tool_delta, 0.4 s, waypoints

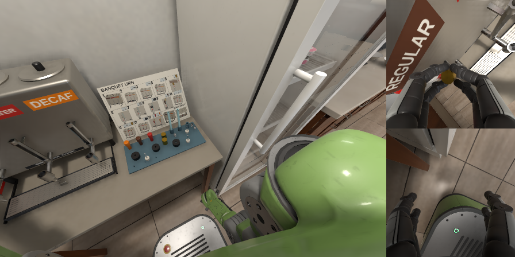R 129 1082 198, 15 99 4, 79 -9 -61, 126, tips 18 -74 147, 18 74 147, -18 74 147, -18 -74 147. L -735 358 180, -22 89 40, 87 37 -34, 0, tips 18 5 145, 18 -11 146, -18 -11 147, -18 15 147. Base. Head -26 50. Camera 1404, 0 77 64, 100 0 0

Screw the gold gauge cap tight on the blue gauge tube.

R500500500t500500500i500500500m500500500r500500500 L500499501500500605499t500491495i500519491m500518491r500478490 B500500500
